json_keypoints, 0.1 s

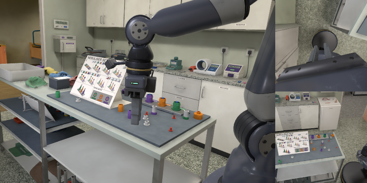R 326 180 213, 0 0 -100, 54 -84 0, 21. Base. Camera -18 581 421, 63 -74 -25, -75 -66 6
{"arm": {"points": [326.1, 179.9, 333.4, 315.4, 196.9, 213.3, 337.4, 162.3, 213.5]}, "base": [0.0, 0.0, 0.000]}

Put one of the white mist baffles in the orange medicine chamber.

{"arm": {"points": [326.3, 179.9, 333.3, 315.6, 196.8, 213.3, 337.6, 162.2, 213.4]}, "base": [0.7, 12.6, -0.037]}
